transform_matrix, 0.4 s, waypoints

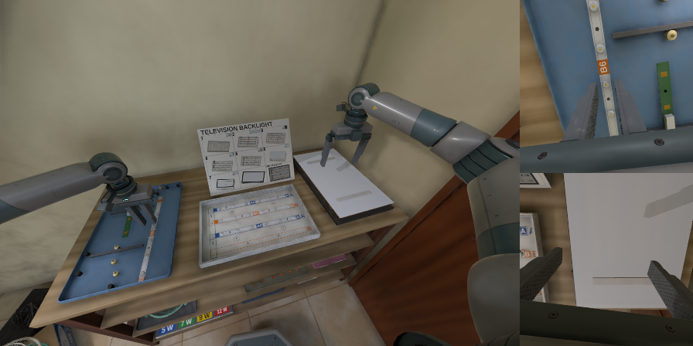R 660 -414 174, 0 0 -100, 0 -100 0, 128. L 561 349 49, 0 0 -100, -11 99 0, 25. Base. Camera 139 -12 610, 75 -10 -66, -14 -99 0
right matrix: 1.000 0.000 -0.002 0.660 0.000 -1.000 0.000 -0.414 -0.002 0.000 -1.000 0.174; gripper: 0.128
left matrix: -0.994 -0.106 0.003 0.561 -0.106 0.994 0.000 0.349 -0.003 0.000 -1.000 0.049; gripper: 0.025
base: 0.000 0.000 0.000

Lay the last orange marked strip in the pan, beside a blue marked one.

right matrix: 1.000 0.000 -0.002 0.660 0.000 -1.000 0.002 -0.414 -0.002 -0.002 -1.000 0.174
left matrix: -0.994 -0.106 0.003 0.560 -0.106 0.994 0.000 0.348 -0.003 -0.001 -1.000 0.016
base: 0.000 0.000 -0.001
